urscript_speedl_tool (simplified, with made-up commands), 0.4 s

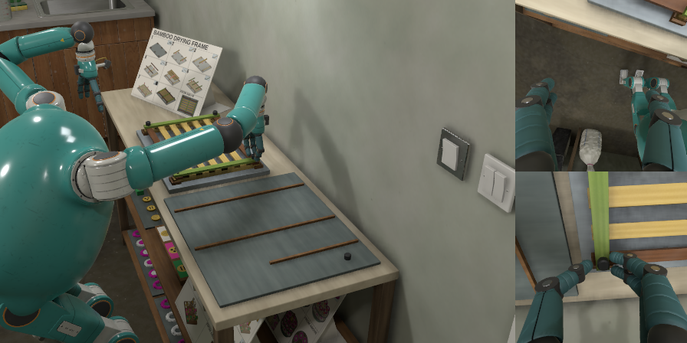R -11 890 1730, -2 100 4, -38 -4 92, 24, tips 0 -21 145, 12 20 146, -12 22 146. L -560 767 1885, 0 100 0, 58 0 -82, 126, tips 0 75 145, 12 -74 147, -12 -74 147. Base. Camera 958, 0 48 88, 100 0 0

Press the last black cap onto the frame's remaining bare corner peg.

right: speedl(in_tool([-0.002, -0.039, -0.041, 0.00, 0.00, 0.00]), a=5)
right: rq_move(202)
right: set_thumb([0.000, -0.003, -0.001])
right: set_index([0.000, 0.000, 0.000])
right: set_middle([0.000, -0.003, -0.002])
left: speedl(in_tool([0.000, 0.000, 0.000, 0.00, 0.00, 0.00]), a=5)
left: rq_move(0)
left: set_thumb([0.000, 0.000, 0.000])
left: set_index([0.000, 0.000, 0.000])
left: set_middle([0.000, 0.000, 0.000])
set_base([0.000, 0.000, 0.000])
